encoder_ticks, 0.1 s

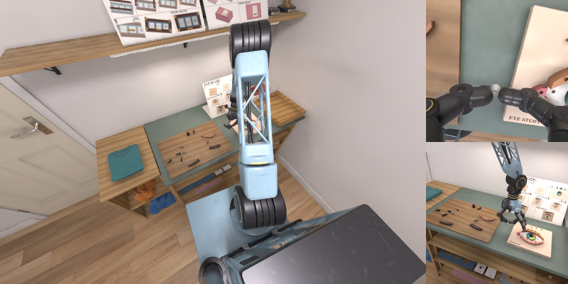R joints 14 45 -10 106 14 31 43, 662 -237 77, 0 1 -100, 24 -97 -1, 5, tips 0 -17 158, 30 104 171, 0 11 160, -30 105 171. Torso joints 522. Camera 9 177 904, 55 -21 -81, -36 -93 0
2208,2555,1936,3249,2206,2405,2540,5,0,-17,158,30,104,171,0,11,160,-30,105,171,522

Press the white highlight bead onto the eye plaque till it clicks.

2272,2581,1949,3188,2184,2432,2477,0,0,-10,154,30,97,175,0,1,155,-30,98,175,523
